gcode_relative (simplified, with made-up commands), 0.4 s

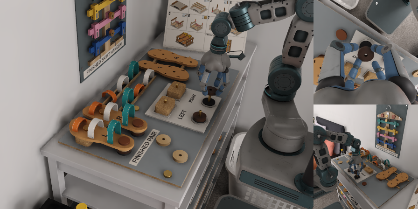R 370 -109 94, 0 0 -100, 18 98 0, 62, tips 0 -41 158, 33 0 163, 0 40 157, -32 0 163. Base. Camera 37 1078 876, 34 -73 -59, -88 -47 6

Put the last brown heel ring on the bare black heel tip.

G91 G1 X-0.9 Y-0.5 Z-9.0 A0.0 B0.0 C0.0 S61.8
